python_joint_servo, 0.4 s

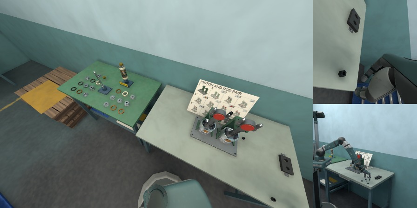R joints 7 55 95 -12 -37, 699 -90 68, 14 -38 -91, 93 36 0, 9, tips 15 30 124, 15 64 125, 6 43 74. Torso joints 701. Base. Head 79 55. Camera -46 244 841, 11 56 -82, 98 -19 0
arm.servo_j([0.129, 0.953, 1.650, -0.211, -0.639])
arm.gripper.move(0.009)
arm.move_thumb(0.015, 0.030, 0.124)
arm.move_index(0.015, 0.064, 0.125)
arm.move_middle(0.006, 0.043, 0.074)
torso.move(0.701)
base.move(0.000, 0.000, 0.000)
head.move(1.381, 0.961)

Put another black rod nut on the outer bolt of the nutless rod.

arm.servo_j([0.131, 0.952, 1.651, -0.212, -0.640])
base.move(0.000, 0.000, 0.049)
